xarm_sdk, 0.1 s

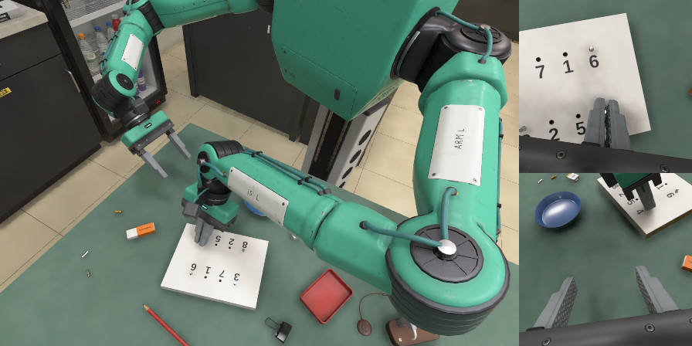R 489 -109 90, -19 72 -67, 97 26 0, 70. L 539 76 36, 38 10 -92, 27 -96 0, 4. Base. Camera 668 348 621, -47 -44 -77, -75 66 8
right.set_servo_cartesian([489.5, -108.7, 89.7, -179.9, -47.8, 104.8])
right.set_gripper_position(541)
left.set_servo_cartesian([539.2, 75.7, 36.4, 179.8, -22.9, 15.7])
left.set_gripper_position(28)
base.move(0.0, 0.0, 0.0)

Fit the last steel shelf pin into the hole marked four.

right.set_servo_cartesian([489.7, -108.8, 89.6, -179.8, -47.8, 104.8])
left.set_servo_cartesian([539.4, 75.8, 31.6, 179.7, -22.8, 15.7])
left.set_gripper_position(0)
base.move(0.2, 0.1, 0.0)
